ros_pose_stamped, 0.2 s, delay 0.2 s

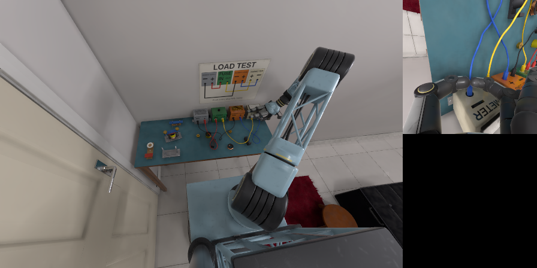R 641 -353 831, 1 55 -84, 0 84 55, 0, tips 0 -12 156, 30 125 156, 0 10 159, -30 117 163. Camera 9 194 1665, 56 -8 -83, -15 -99 0
pose: {position: {x: 0.6411, y: -0.3530, z: 0.8309}, orientation: {x: 0.002, y: 0.959, z: 0.285, w: 0.004}}
gripper: {position: 0.0000}
thumb: {thumb_x: 0.0000, thumb_y: -0.0117, thumb_z: 0.1565}
index: {index_x: 0.0303, index_y: 0.1253, index_z: 0.1564}
middle: {middle_x: 0.0000, middle_y: 0.0105, middle_z: 0.1588}
ring: {ring_x: -0.0303, ring_y: 0.1174, ring_z: 0.1632}

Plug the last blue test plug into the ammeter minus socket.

pose: {position: {x: 0.6447, y: -0.3520, z: 0.8310}, orientation: {x: 0.001, y: 0.959, z: 0.284, w: 0.003}}
gripper: {position: 0.0217}
thumb: {thumb_x: 0.0000, thumb_y: -0.0256, thumb_z: 0.1591}
index: {index_x: 0.0303, index_y: 0.1253, index_z: 0.1555}
middle: {middle_x: 0.0000, middle_y: 0.0232, middle_z: 0.1600}
ring: {ring_x: -0.0303, ring_y: 0.1251, ring_z: 0.1564}
